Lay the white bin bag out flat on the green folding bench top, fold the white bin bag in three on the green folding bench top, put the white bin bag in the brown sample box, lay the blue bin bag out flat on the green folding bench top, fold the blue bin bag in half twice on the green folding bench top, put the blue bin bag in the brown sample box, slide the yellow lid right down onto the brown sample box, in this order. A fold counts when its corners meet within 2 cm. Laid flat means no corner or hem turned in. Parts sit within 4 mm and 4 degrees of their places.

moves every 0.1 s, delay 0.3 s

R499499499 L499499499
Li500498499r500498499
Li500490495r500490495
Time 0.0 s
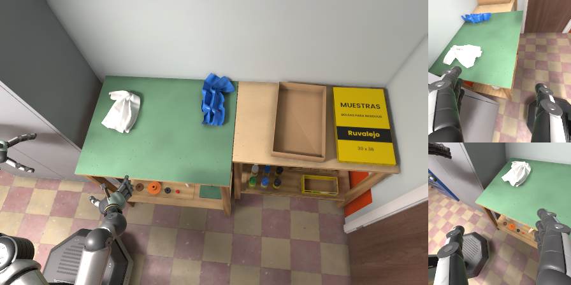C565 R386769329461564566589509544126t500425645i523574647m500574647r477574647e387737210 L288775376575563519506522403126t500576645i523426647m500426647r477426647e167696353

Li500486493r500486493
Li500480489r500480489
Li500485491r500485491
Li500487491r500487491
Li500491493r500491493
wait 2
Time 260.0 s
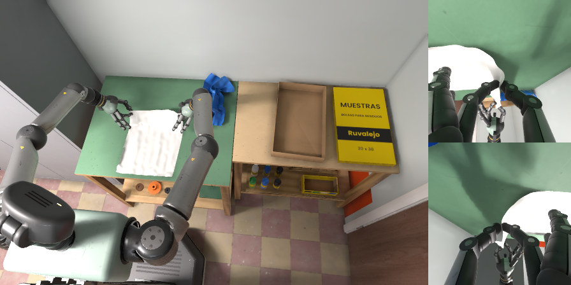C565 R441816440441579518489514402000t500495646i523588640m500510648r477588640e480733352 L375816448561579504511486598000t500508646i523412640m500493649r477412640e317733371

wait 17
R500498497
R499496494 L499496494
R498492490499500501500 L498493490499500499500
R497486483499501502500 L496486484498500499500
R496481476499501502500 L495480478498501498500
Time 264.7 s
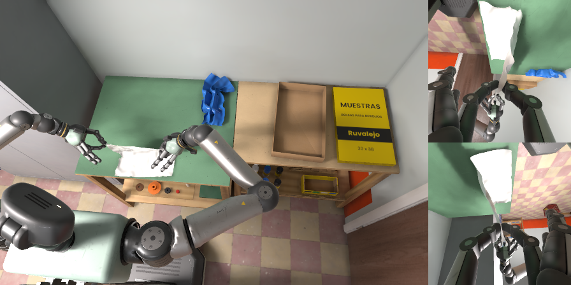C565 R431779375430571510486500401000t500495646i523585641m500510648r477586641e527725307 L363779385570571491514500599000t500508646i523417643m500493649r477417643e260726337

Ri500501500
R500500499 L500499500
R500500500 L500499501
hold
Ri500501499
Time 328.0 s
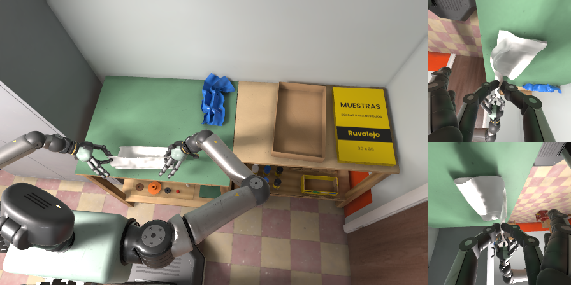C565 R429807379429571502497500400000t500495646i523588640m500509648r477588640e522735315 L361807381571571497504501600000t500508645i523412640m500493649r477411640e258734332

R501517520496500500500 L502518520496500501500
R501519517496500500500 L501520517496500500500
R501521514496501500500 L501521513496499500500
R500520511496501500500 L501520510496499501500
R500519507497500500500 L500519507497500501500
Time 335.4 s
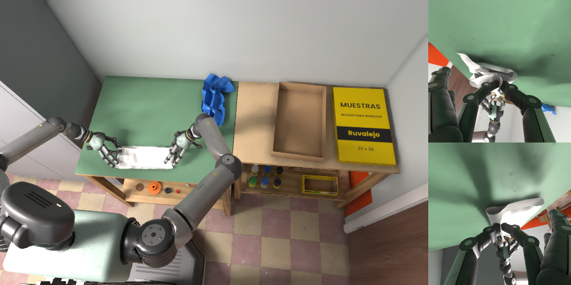C565 R430827398429570490497483402000t500495646i523588640m500509648r477588640e501742337 L362827400570570485503517598000t500508646i523412640m500493649r477411640e277744350

hold
hold
hold
hold
hold
hold
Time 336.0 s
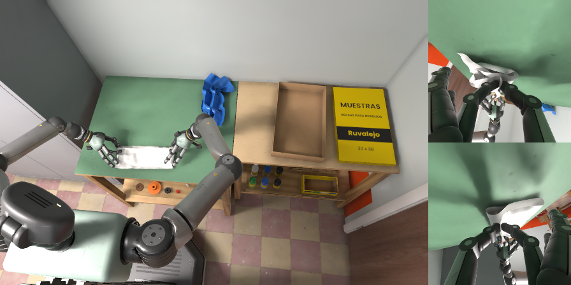C565 R430827398429570490497483402000t500495646i523588640m500509648r477588640e501742337 L362827400570570485503517598000t500508646i523412640m500493649r477411640e277744350

hold
hold
hold
hold
hold
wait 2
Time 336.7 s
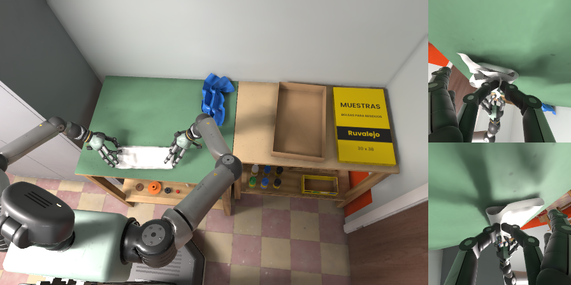C565 R430827398429570490497483402000t500495646i523588640m500509648r477588640e501742337 L362827400570570485503517598000t500508646i523412640m500493649r477411640e277744350

hold
hold
hold
hold
hold
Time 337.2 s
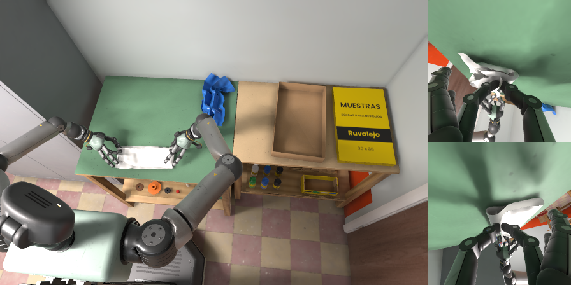C565 R430827398429570490497483402000t500495646i523588640m500509648r477588640e501742337 L362827400570570485503517598000t500508646i523412640m500493649r477411640e277744350

hold
hold
hold
hold
hold
hold
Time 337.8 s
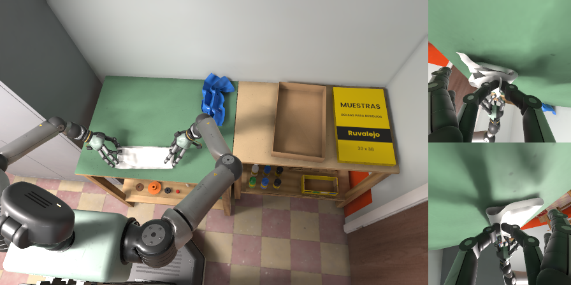C565 R430827398429570490497483402000t500495646i523588640m500509648r477588640e501742337 L362827400570570485503517598000t500508646i523412640m500493649r477411640e277744350

hold
hold
hold
hold
hold
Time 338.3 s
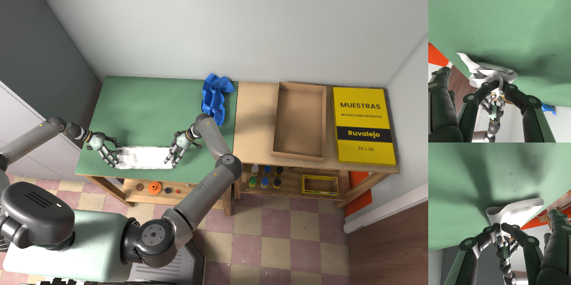C565 R430827398429570490497483402000t500495646i523588640m500509648r477588640e501742337 L362827400570570485503517598000t500508646i523412640m500493649r477411640e277744350

hold
hold
hold
hold
hold
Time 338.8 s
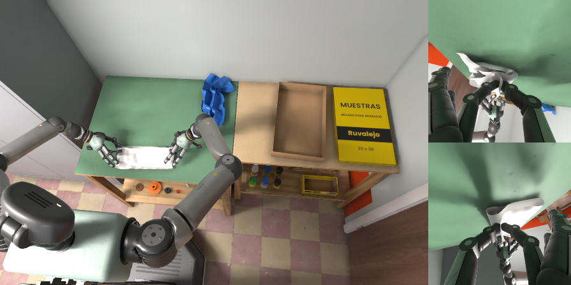C565 R430827398429570490497483402000t500495646i523588640m500509648r477588640e501742337 L362827400570570485503517598000t500508646i523412640m500493649r477411640e277744350

hold
hold
hold
hold
hold
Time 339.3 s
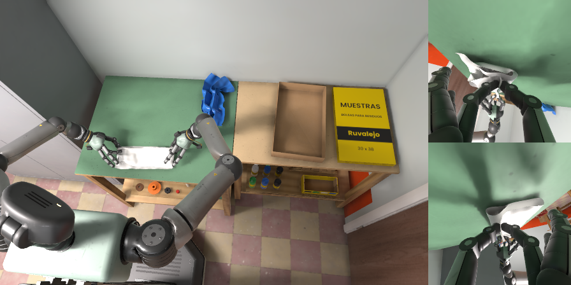C565 R430827398429570490497483402000t500495646i523588640m500509648r477588640e501742337 L362827400570570485503517598000t500508646i523412640m500493649r477411640e277744350

hold
hold
hold
hold
hold
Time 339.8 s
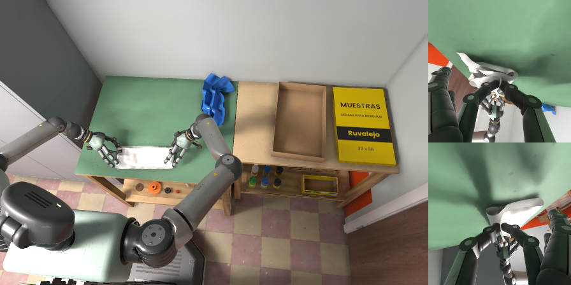C565 R430827398429570490497483402000t500495646i523588640m500509648r477588640e501742337 L362827400570570485503517598000t500508646i523412640m500493649r477411640e277744350

hold
hold
hold
hold
hold
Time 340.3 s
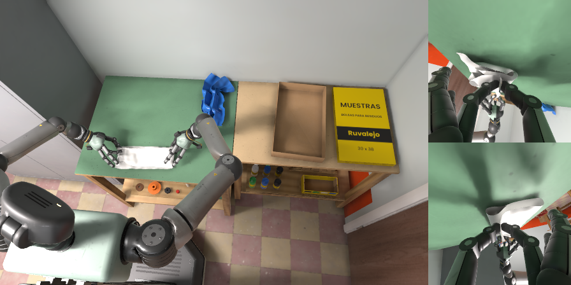C565 R430827398429570490497483402000t500495646i523588640m500509648r477588640e501742337 L362827400570570485503517598000t500508646i523412640m500493649r477411640e277744350

hold
hold
hold
hold
hold
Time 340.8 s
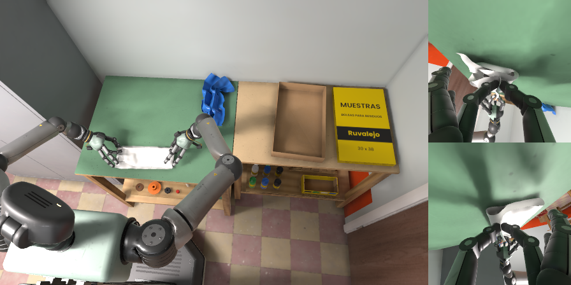C565 R430827398429570490497483402000t500495646i523588640m500509648r477588640e501742337 L362827400570570485503517598000t500508646i523412640m500493649r477411640e277744350

hold
hold
hold
hold
hold
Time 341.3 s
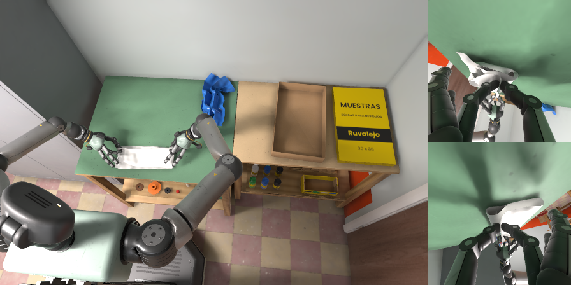C565 R430827398429570490497483402000t500495646i523588640m500509648r477588640e501742337 L362827400570570486503517598000t500508646i523412640m500493649r477411640e277744350

hold
hold
hold
hold
hold
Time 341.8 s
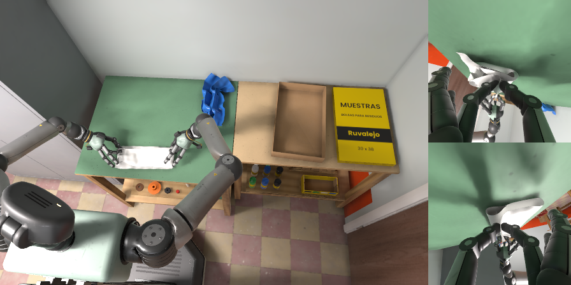C565 R430827398429570490497483402000t500495646i523588640m500509648r477588640e501742337 L362827400570570485503517598000t500508646i523412640m500493649r477411640e277744350

hold
hold
hold
hold
hold
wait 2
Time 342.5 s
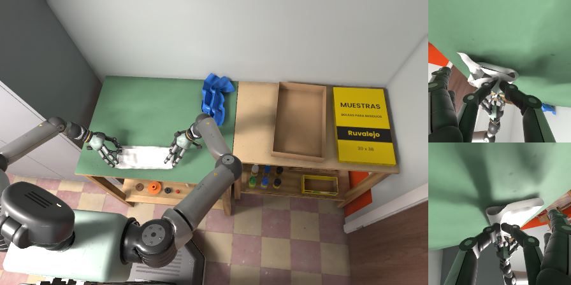C565 R430827398429570490497483402000t500495646i523588640m500509648r477588640e501742337 L362827400570570485503517598000t500508646i523412640m500493649r477411640e277744350

hold
hold
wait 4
R500500498
R500500497 L500498498
R500500496 L500498497
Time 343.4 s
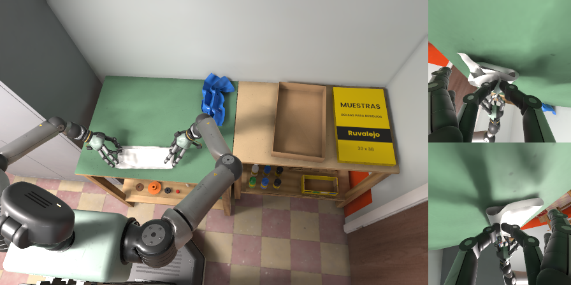C565 R430827398429570490497483402000t500495646i523588640m500509648r477588640e501742337 L362827400570570485503517598000t500508646i523412640m500493649r477411640e277744350

R499500495 L500498497
R499500494 L500498496
R499500494t500506498i500501500 L499497496
R499501494t500501498i500504498m500495497r500503498 L499498496
R500500495t500491499i500509494m500505498r500510493 L500498497
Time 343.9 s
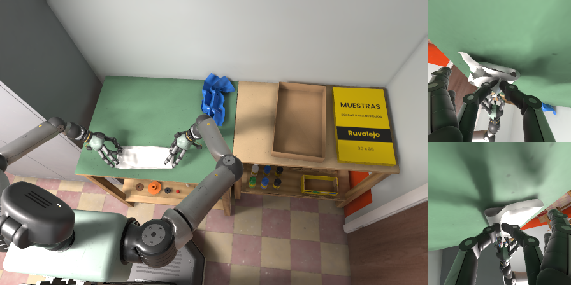C565 R430828397429570490497483402000t500495646i523588640m500509648r477588640e502743336 L362827399570570485503517598000t500508646i523412640m500493649r477411640e276744350

Rt500484499i500512491m500511499r500513490
Rt500483500i500511491m500512500r500511491
R499500499t500488500
Rt500494500m500504500
Rt500498500m500501500
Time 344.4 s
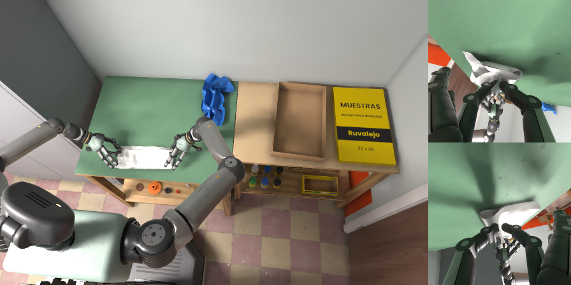C565 R430828394429570490497483402007t500488645i523596635m500513646r477596634e503743335 L362826398570570486503517598000t500508646i523412640m500493649r477411640e275744349

hold
R501499499
R501499501
R501499504502500500500
R500498507503500500500t500498500m500502500
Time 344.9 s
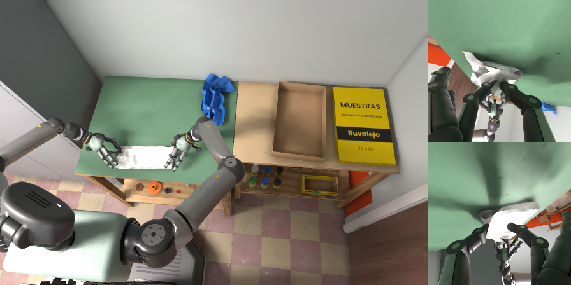C565 R430828394429570490497483402026t500477645i523603629m500521647r477603629e503743335 L362826398570570485503517598000t500508646i523412640m500493649r477411640e275744349

R499494508504500500500t500495500m500505500
R497489507505500499500
R495483504504500498500
R491478500503500497500
R484477497502500497500
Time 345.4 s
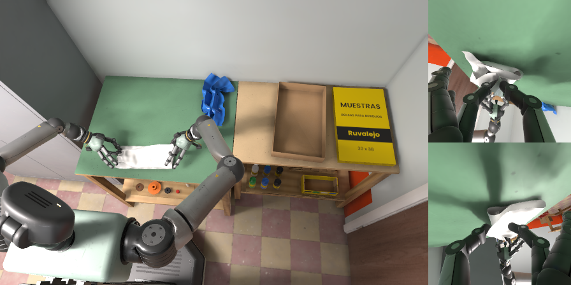C565 R430827398429570494497488401031t500475645i523603629m500524647r477603629e503743336 L362826398570570485503517598000t500508646i523412640m500493649r477411640e275744349

R477480497502500497500
R470486498501500497500
R464492498500499498500
R459495498500499498500e480499516
R458497498500500498500
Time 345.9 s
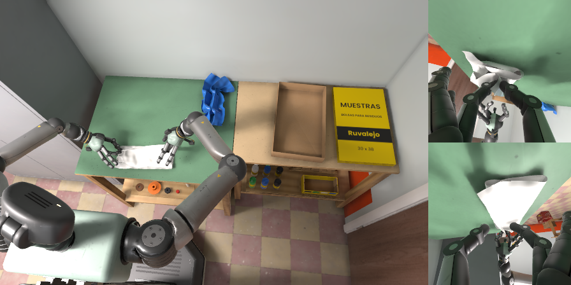C565 R421817398433574497496493400036t500472645i523603629m500526647r477603629e504739336 L362826398570570486503517598000t500508646i523412640m500493649r477411640e275744349

R457498499500500498500
R458498499500500498500 L500499498
R461498498500500498500
R467498498
R477498499501500499500
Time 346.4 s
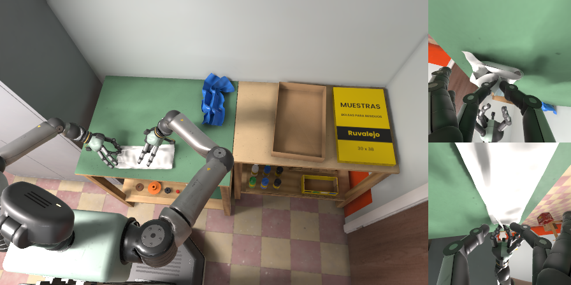C565 R401815398436577496497493400036t500472645i523603629m500526647r477603629e494739344 L362826398570570485503517598000t500508646i523412640m500493649r477411640e275744349

R486499499
R494499499
hold
hold
hold
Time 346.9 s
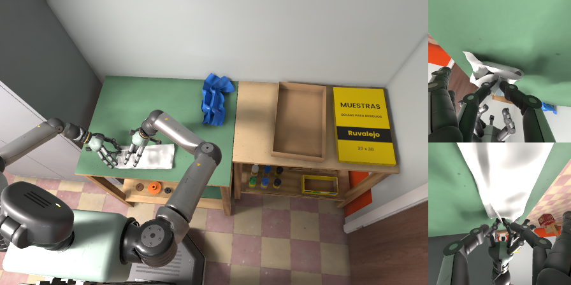C565 R385815398438579497497493400036t500472645i523603629m500526647r477603629e483740349 L362826398570570485503517598000t500508646i523412640m500493649r477411640e275744349

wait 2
R500500499500498500500t500502500m500498500
R500502500500496500500t500505500m500495500
R499504501501492500500m500494500
R498507502502488500500t500505500m500495500
R497509502502487500500i500499501m500496499r500499501
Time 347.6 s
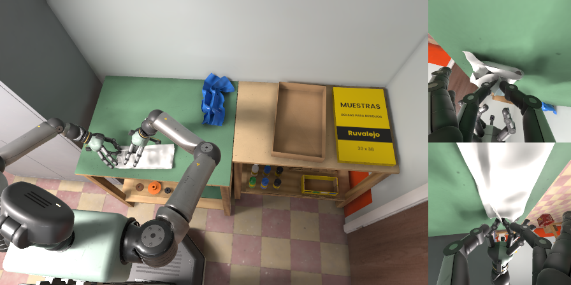C565 R384815398438578495499493400035t500473645i523603629m500525647r477603629e482740350 L362826398570570486503517598000t500508646i523412640m500493649r477411640e275744349

R496511502502489500500t500506498i500497503m500491497r500497503
R496512502501492500500t500501500i500500501m500499500r500500501
R497512500501496500500
R497512499t500499501i500501499r500501499
R497513499500500500500
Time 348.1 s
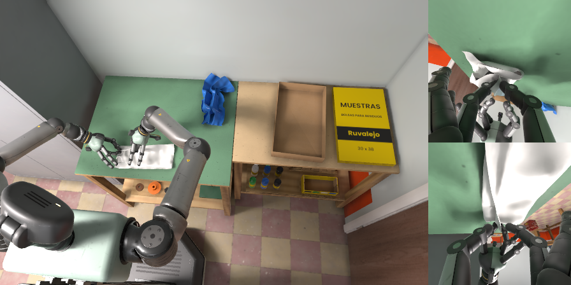C565 R383820399440579485519496402019t500480644i523601630m500516645r477601630e473739354 L362826398570570485503517598000t500508646i523412640m500493649r477411640e275744349

R498510499i500502498r500502498
R498507499t500502500i500502498m500498500r500502498
R499504499t500505500m500495500
R500502499t500505500
R501500499t500505500m500495500
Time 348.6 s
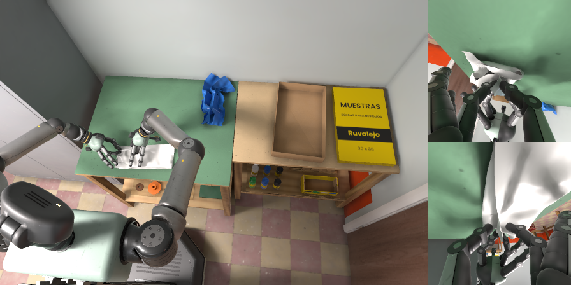C565 R381827400440579484521496402022t500479645i523600631m500518647r477600631e468741355 L362826398570570485503517598000t500508646i523412640m500493649r477411640e275744349

Rt500505500m500495500
Rt500505500m500495500
Rt500505500m500495500
Rt500505500m500495500
Rt500505500m500495500
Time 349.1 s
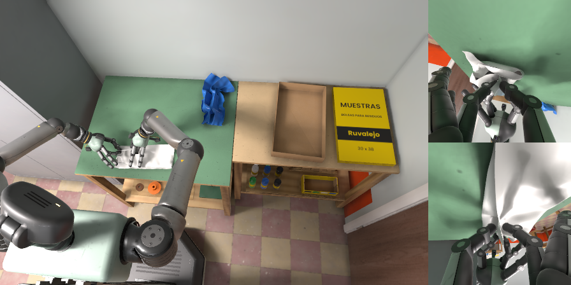C565 R380828400440579484521496402009t500485645i523600632m500512647r477600632e467742355 L362826398570570485503517598000t500508646i523412640m500493649r477411640e275744349

Rt500505500m500495500
Rt500506500m500494500
Rt500507499m500493499
Rt500504498m500494497
Rt500509496i500501499m500488494r500501499
Rt500511495i500497502m500484493r500497502
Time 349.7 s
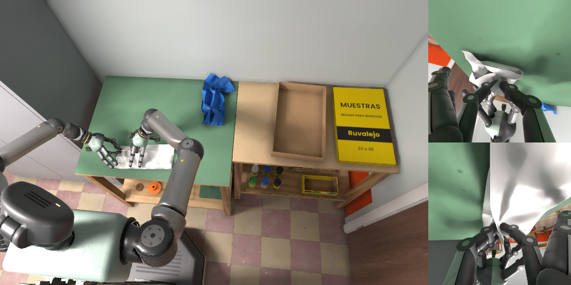C565 R380828400440579484521496402000t500490646i523600632m500508649r477600632e467742355 L362826398570570485503517598000t500508646i523412640m500493649r477411640e275744349

Ri500494505r500494505
Ri500494505r500494505
Ri500495503r500496503
Ri500496503r500496503
Ri500497502
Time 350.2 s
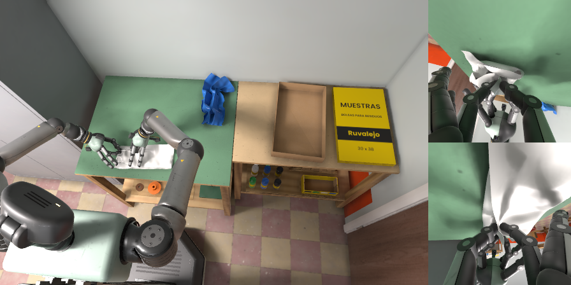C565 R380828400440579484521496402000t500490646i523592638m500507648r477593638e467742355 L362826398570570485503517598000t500508646i523412640m500493649r477411640e275744349

Ri500495503
Ri500498501
Ri500498501
Ri500497501r500499500
Ri500496502
Ri500496502
Ri500495502r500496502
Rr500494503
Ri500496502r500493504
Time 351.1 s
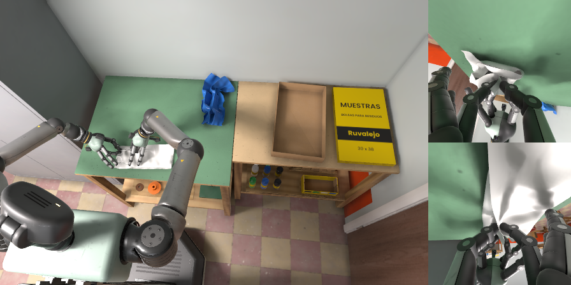C565 R380828400440579484521496402000t500490646i523584643m500507648r477588640e467742355 L362826398570570485503517598000t500508646i523412640m500493649r477411640e275744349

Rr500494503
Ri500498501
Rr500497501
Rr500497501
hold
hold
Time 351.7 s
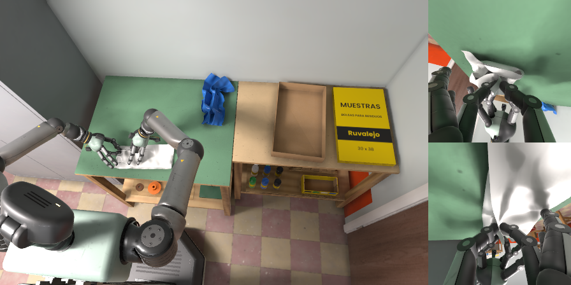C565 R380828400440579484521496402000t500490646i523578645m500507648r477580644e467742355 L362826398570570485503517598000t500508646i523412640m500493649r477411640e275744349

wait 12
R501496498 L501497498
R501493498 L501494498502500500500
R501488497499501500500 L500489497504500500500
R500484495498502500500 L500485495505499500500
R499480493499503500500 L499482492506499500500
R500479489500503500500 L499481489506500500500
R500479486501504500500 L499480486506500499500
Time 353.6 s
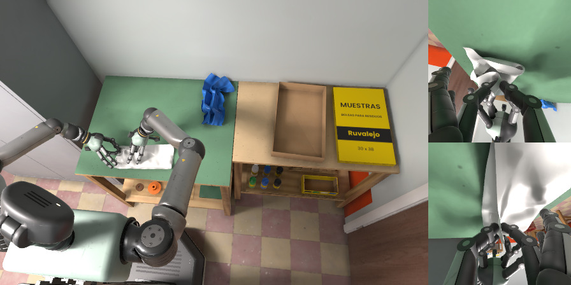C565 R380825399440579484521496402000t500490646i523577645m500507648r477577645e468741355 L362824398570570487503514599000t500508646i523412640m500493649r477411640e273743347

R499480483503505500500 L499481483506500499500
R498483480504505501500 L498483480505500500500
R498485478504505501500 L498485479504500500500
R499489477504505501500 L498489477504500499500
R499491478504504501500 L498492477504500499500
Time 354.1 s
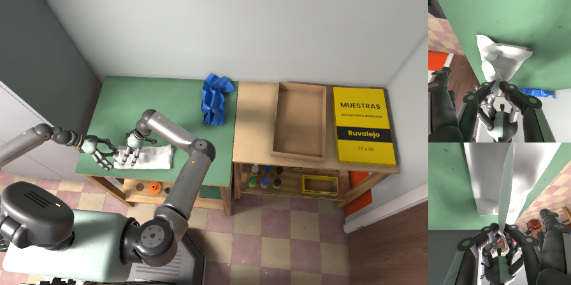C565 R379814393439579491513498401000t500490646i523577645m500507648r477577645e478739352 L361813391571571497503502600000t500508646i523412640m500493649r477411640e264739339

R498494479503503500500e513499493 L498493480504500500500
R498495482503503500500e509499495 L499495483503501500500
R499497487 L500497487
R501498492501501500500 L500498492501500500500
R501499496 L500498496
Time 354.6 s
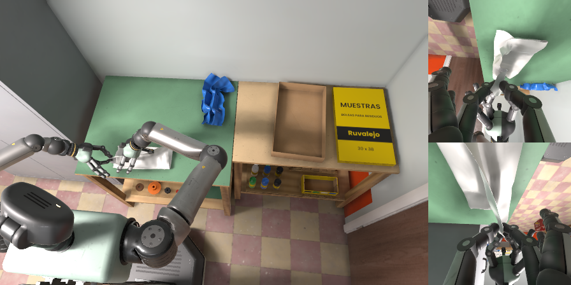C565 R378809381438579501504505400000t500490646i523577645m500507648r477577645e488740347 L360808380571571502502494600000t500508646i523412640m500493649r477411640e256735329

hold
hold
hold
hold
hold
